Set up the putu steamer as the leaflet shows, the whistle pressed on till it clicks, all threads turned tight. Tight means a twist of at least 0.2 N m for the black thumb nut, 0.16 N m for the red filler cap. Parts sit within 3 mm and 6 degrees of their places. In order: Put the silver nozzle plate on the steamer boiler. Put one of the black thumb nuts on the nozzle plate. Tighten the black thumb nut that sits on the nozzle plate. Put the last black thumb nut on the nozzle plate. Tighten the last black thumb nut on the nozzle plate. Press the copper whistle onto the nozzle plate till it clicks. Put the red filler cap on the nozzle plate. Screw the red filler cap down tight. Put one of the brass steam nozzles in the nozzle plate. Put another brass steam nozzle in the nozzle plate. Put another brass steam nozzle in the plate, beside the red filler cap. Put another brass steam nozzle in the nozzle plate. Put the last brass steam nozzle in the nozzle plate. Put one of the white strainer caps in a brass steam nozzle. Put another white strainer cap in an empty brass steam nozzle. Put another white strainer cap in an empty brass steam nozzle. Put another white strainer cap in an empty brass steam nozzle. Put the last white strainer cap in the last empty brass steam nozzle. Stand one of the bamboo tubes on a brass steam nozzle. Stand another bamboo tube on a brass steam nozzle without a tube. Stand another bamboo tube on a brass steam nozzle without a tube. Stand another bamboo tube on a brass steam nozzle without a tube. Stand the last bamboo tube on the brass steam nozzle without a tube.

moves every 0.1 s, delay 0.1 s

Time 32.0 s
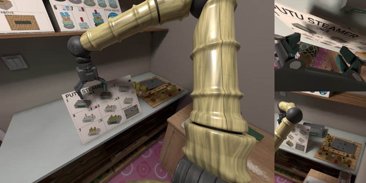C534 R442578364500600501580500560112e555483353

hold
B500500497
B500500489
B500500478
B500500467
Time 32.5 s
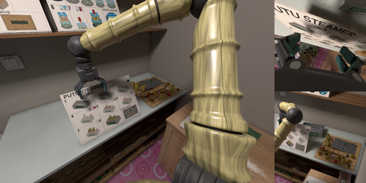C534 R442578364500600501580499561112e555483353

B500500457
R501500500 B500500448
R502500500 B500500441
B500500434
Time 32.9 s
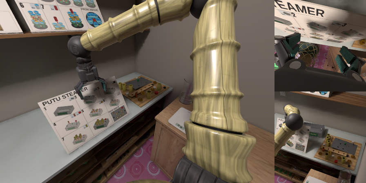C534 R442578364500600501580500561112e552483354

B500500429
R500499500 B500500424
B500500422
B500500421
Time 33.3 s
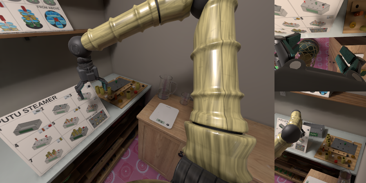C534 R443578364500600501580500561112e552483354

B500500423
B500500426
B500500430
B500500435
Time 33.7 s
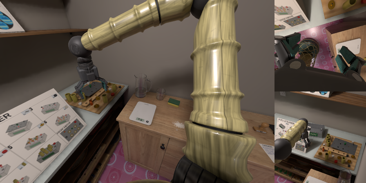C534 R443578364500600501580500561112e552483354

B500500442
R499500499 B500500451
B500500460
B500500470
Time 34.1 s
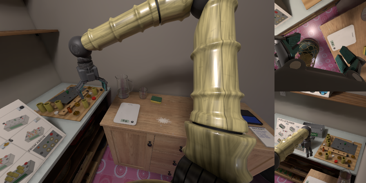C534 R442578364500600501580500561112e556483353

R498500499 B500500481
B500500492
R498500499
hold
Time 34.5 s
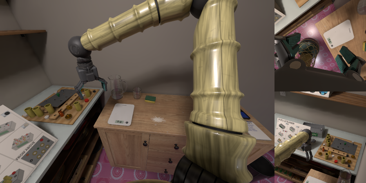C534 R442578364500600501580500561112e555483353

hold
hold
R499500500
R497500501500499500500
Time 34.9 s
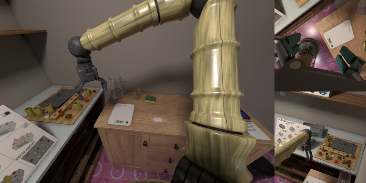C534 R442578364500600501580500561112e555483353

R494501504500497500500
R490503508500494500500e491507509
R485505512500492500500e487511513
R481506515500490500500e484513515
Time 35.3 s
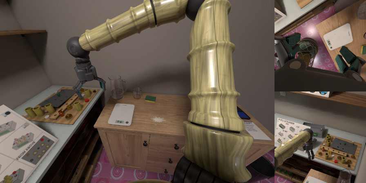C534 R439579366500600501575500566112e553484355

R479508517501488500500e482515517
R477510519501487500500e480518518
R475511521500486500500e479520519
R475513521500486501500e479522519
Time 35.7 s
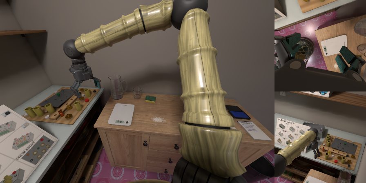C534 R428583376501600501560499580112e542494364

R476514520500486501500e480522519
R477514519500487501500e480523518
R479514518500488500500e482522516
R482514516500489500500e484521514
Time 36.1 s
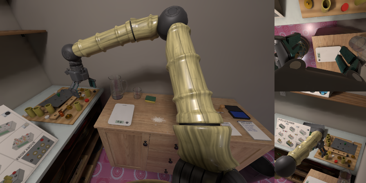C534 R419588384500600500544500590112e535501370

R485513514500491501500e487519511
R488510511500493501500e491515509
R492507508500495501500e494511506
R495504504e496506503
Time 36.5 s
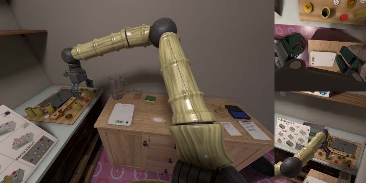C534 R412594390500600499531501595112e528511376

R499502501501499500500e499502501
hold
hold
hold
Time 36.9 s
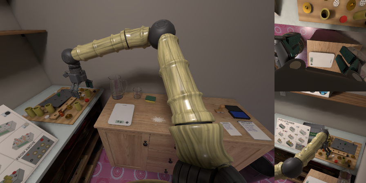C534 R412594390500600500530500595112e528511376

R499499499 B502500503
R499499499 B511500513
B522501529
R495503501 B533501545
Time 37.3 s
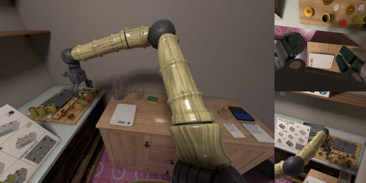C534 R411593390499600500530500595112e529511376

B542502555
B548503563
B549503566
R498500499 B548503563
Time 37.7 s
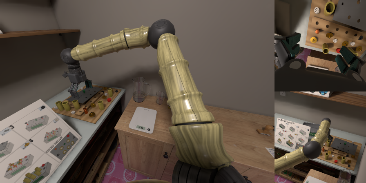C534 R411594390500600500530500595112e527511376

B544502558
B536502547
R502498499 B526501534
R503498499 B513500515
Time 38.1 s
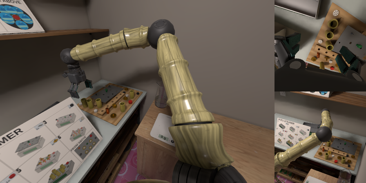C535 R411594390501600500530500595112e528511375

R505498499
hold
hold
hold
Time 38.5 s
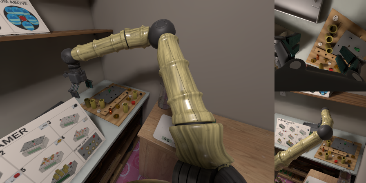C534 R412594390500600500530500595112e527511376

hold
hold
hold
R499500500
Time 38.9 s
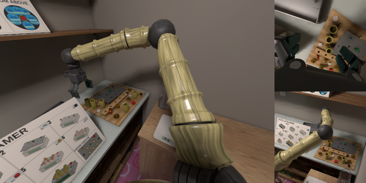C534 R412594390500600500530500595112e527511376

hold
R500499499500500500460
R494494496500500500460
R485487491500500500460
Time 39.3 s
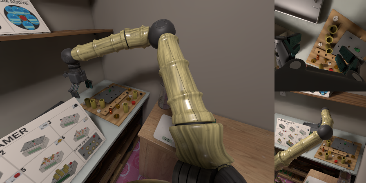C534 R411593389500600500530500595091e526510376

R472489482500500500460
R461498475500500500467e463498491
R455504472e457503491
R454505472e456503489
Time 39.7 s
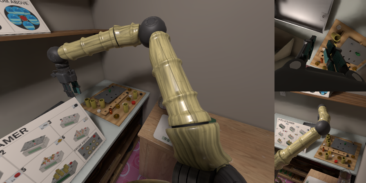C534 R395591380500600500531500595037e512509372

R456504472e456503487
R456504471e457504486
R455506471e457507485
R456507472e457508484
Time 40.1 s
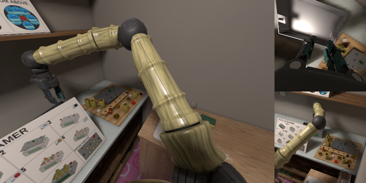C534 R376593368500600500531500595037e492511365

R464511477e464509486
R475515484e475510492
R487513491e486508497
R495506497
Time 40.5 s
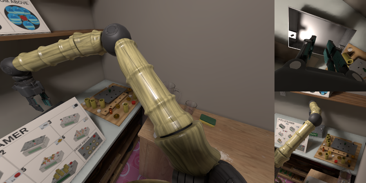C534 R364599360500600500531500595037e480515361

hold
hold
hold
hold
hold
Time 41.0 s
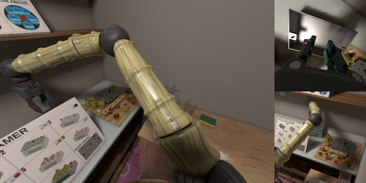C534 R363599360500600500531500595037e480515361

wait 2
R500491500
R500483500
R500477500
R501477501
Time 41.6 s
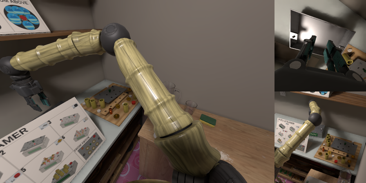C534 R363595360500600500531500595037e481514360

R504484508e506496501
R509495516500501500500e509502508
R514513527500502500500e512509514
R517527534499502500500e514514518
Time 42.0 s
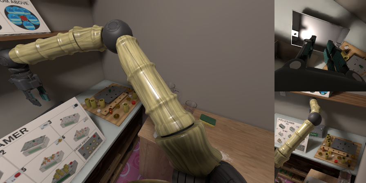C534 R366589365500600500532500595037e485513362

R521531537499502500500e517516520
R523527538499502501500e520514520
R527521539499502501500e524512519
R530516539499502500500e526511518
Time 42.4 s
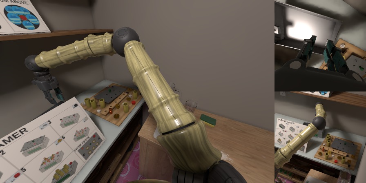C534 R376602382499600498534502594037e494519371

R532511540499502500500e528509517
R533506540499503500500e530506515
R535502540500503500500e531505514
R536500539500502500500e531505512
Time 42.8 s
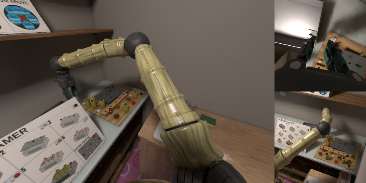C534 R390606399499600496538504592037e507523378

R535500538499502501500e530505511
R535500539499503500500e529506510
R535499539499503500500e527506509
R535499539499502500500e526507508
